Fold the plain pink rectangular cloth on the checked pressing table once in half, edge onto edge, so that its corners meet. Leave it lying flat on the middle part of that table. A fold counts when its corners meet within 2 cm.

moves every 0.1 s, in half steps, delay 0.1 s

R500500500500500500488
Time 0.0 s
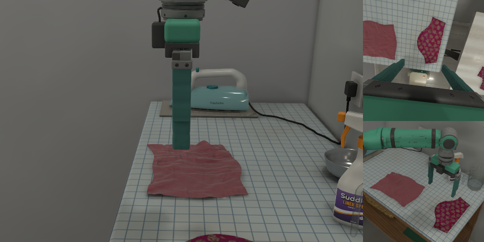C519 R500556405500600500498500400128e437491478

R502502508
R505506523500500500477
R510512548499498498500
R517518574501498497488e469514538
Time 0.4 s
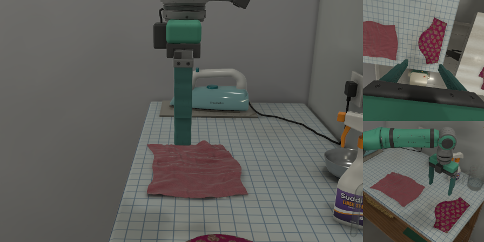C519 R501558410500600500499500400105e435493481

R522522594501498497500e462514542
R522524601500500496488e460518543
R523526603501498495500e461522540
R522528601501498495489e463522536
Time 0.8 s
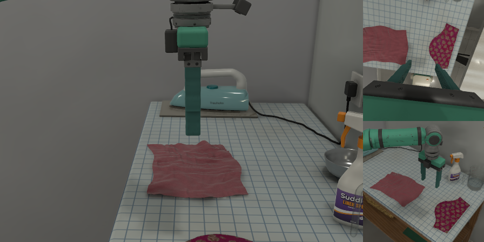C519 R505562429503600500500500400081e429496488

R522530601e466520532
R523530603501498497488e468522529
R525530602501498495500e472524527
R524530600501498495489e472524524
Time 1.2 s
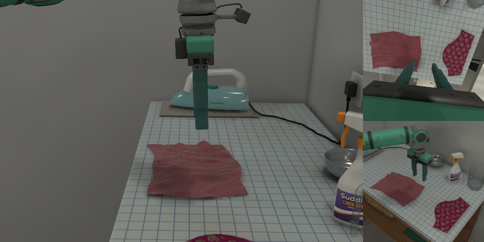C519 R511570453506600500501500400058e420502496

R522534601501498495500e475524520
R522536599501498495488e480524517
R522536599501496495500e483526515
R524538598503496493488e486528511
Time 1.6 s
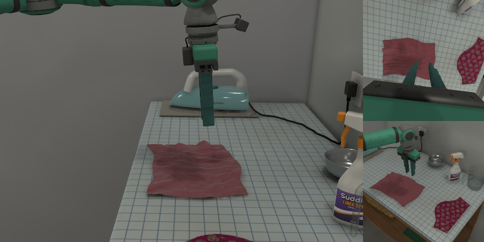C519 R515576472509600500502499400035e416506499

R522540599503498493500e487528510
R521542597500498493489e491530508
R520546595500496493500e496532505
R522548594502496492488e500534500
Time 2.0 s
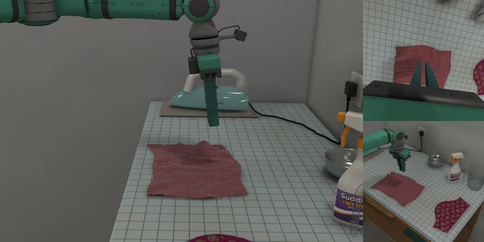C519 R520587496514599500505499400012e414514501

R523552591502498492500e505536497
R522558587502498492500e508538493
R520556575502496492500
R516550561502496492500
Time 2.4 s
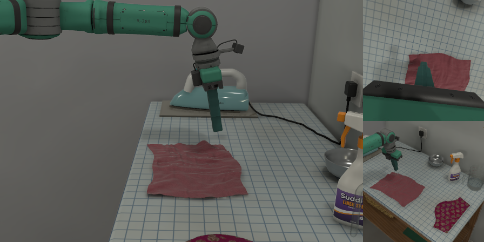C519 R525599515519598500507499400000e416523500

R513536544
R508524525502498496500
R505512511
hold
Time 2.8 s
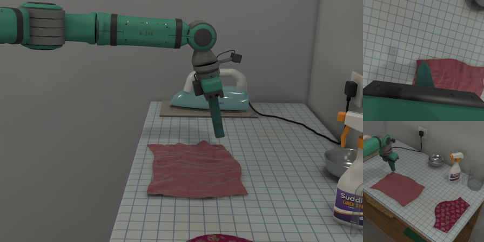C519 R527605521522598502509500400000e417527499

hold
R502500499
R503504501
R504510502
R505518504
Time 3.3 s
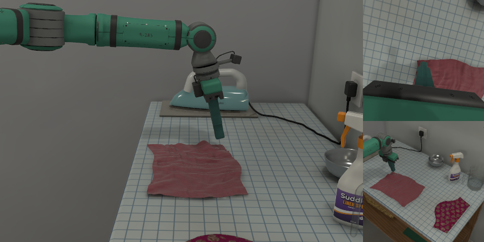C519 R527605521522598502509500400000e417527499

R505526504
R503530501
R503528501
R500522500
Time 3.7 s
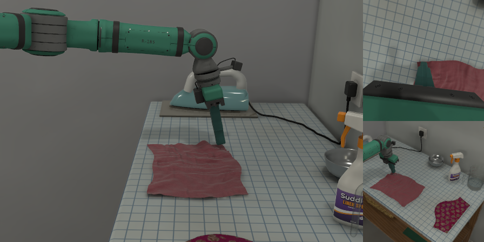C519 R528611522522598502509500400000e419531497

R500516500
R504508500
R510510501
R519510505
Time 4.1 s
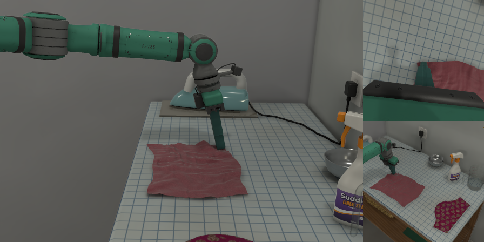C519 R528613522522598502509500400000e421532496

R525510506
R523510503
R517508501
R510500501
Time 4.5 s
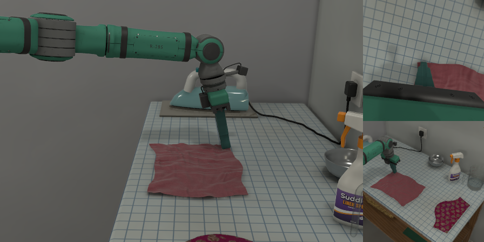C519 R533613523521598502509500400000e427532491

R503490498500500500510e501488502
R497478488501500502509e494480509
R490468471500500504506e486476516
R480468444498500508500e475478524
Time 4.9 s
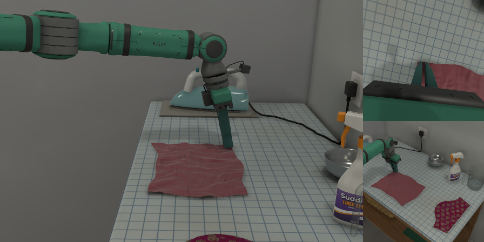C519 R533610521520598502509500400008e426529492

R472470423498500508508e470478528
R469478411498500508500e471480525
R467484408498500508508e476484519
R469488407498500508500e482488513
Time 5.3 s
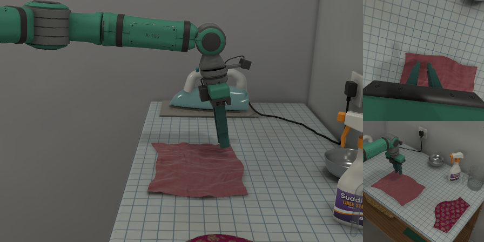C519 R528605507516599502509500400024e421525497

R471492405e489490509
R471496405499500505500e492492507
R468498405498500508500e498494501
R470500404498502508500e505496497
